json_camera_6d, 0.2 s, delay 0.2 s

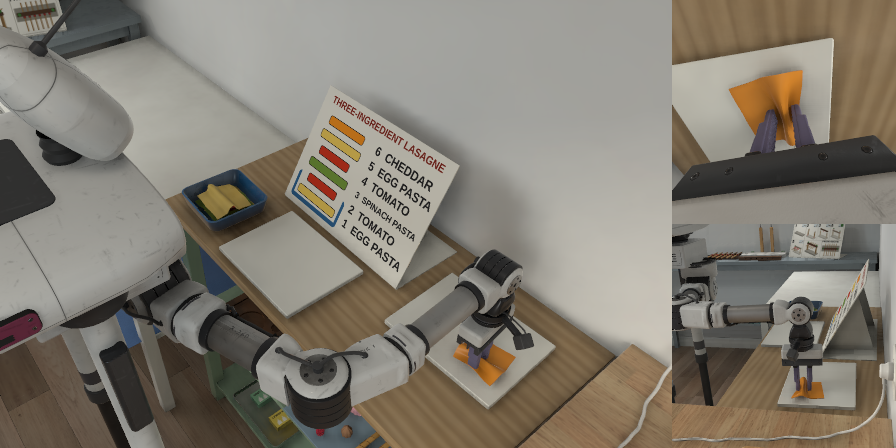R 272 253 1195, 1 76 65, -70 47 -54, 22. Camera 1848, 0 -76 -65
{"arm": {"position": [0.272, 0.253, 1.195], "rotation": [0.715, 0.452, -0.534, -0.699, 0.469, -0.540], "gripper": 0.022}}

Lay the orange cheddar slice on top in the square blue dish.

{"arm": {"position": [0.272, 0.257, 1.199], "rotation": [0.715, 0.452, -0.534, -0.699, 0.469, -0.540], "gripper": 0.006}}
